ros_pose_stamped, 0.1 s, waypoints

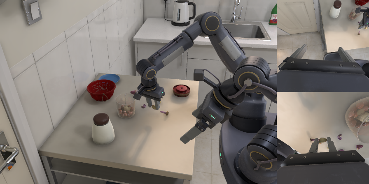R 485 -91 935, -9 -25 -96, 94 -35 0, 30. L 310 283 1150, 53 -12 -84, -21 -98 0, 110. Base. Camera 315 846 1610, 21 -82 -53, -97 -23 -3
right_pose: {position: {x: 0.4849, y: -0.0915, z: 0.9347}, orientation: {x: 0.813, y: 0.567, z: -0.109, w: 0.076}}
right_gripper: {position: 0.0303}
left_pose: {position: {x: 0.3095, y: 0.2829, z: 1.1504}, orientation: {x: 0.953, y: -0.101, z: 0.283, w: 0.031}}
left_gripper: {position: 0.1100}
base: {forward: 0.0000, left: 0.0000, turn_left: 0.000}

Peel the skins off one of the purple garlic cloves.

right_pose: {position: {x: 0.4822, y: -0.0726, z: 0.9338}, orientation: {x: 0.753, y: 0.624, z: -0.161, w: 0.131}}
right_gripper: {position: 0.0293}
left_pose: {position: {x: 0.3093, y: 0.2823, z: 1.1506}, orientation: {x: 0.953, y: -0.101, z: 0.285, w: 0.032}}
base: {forward: 0.0004, left: -0.0005, turn_left: -0.001}
